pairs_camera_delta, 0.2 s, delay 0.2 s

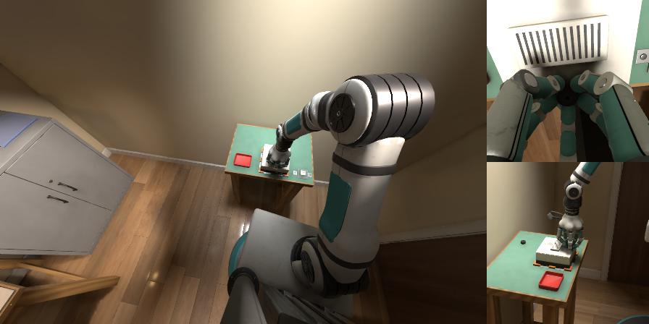R 175 8 867, 0 51 86, 33 82 -48, 23, tips 0 -20 147, 18 -6 147, 11 16 147, -11 16 147, -19 -6 147. Camera 834, 0 -51 -86

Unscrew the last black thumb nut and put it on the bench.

position x=+1 y=+0 z=+1 rotation rx=-0.1 ry=-13.8 rz=-23.5 grip=-18 thumb thumb_x=+0 thumb_y=+8 thumb_z=-4 index index_x=-10 index_y=+3 index_z=-6 middle middle_x=-6 middle_y=-8 middle_z=-5 ring ring_x=+6 ring_y=-9 ring_z=-5 little little_x=+12 little_y=+4 little_z=-6
